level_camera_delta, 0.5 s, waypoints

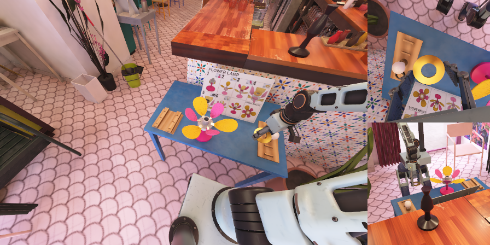R 405 545 299, 8 99 14, -96 11 -26, 83. Base. Camera 732, 0 83 56, 100 0 0

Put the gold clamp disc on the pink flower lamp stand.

R378442537501433488492 B500500500
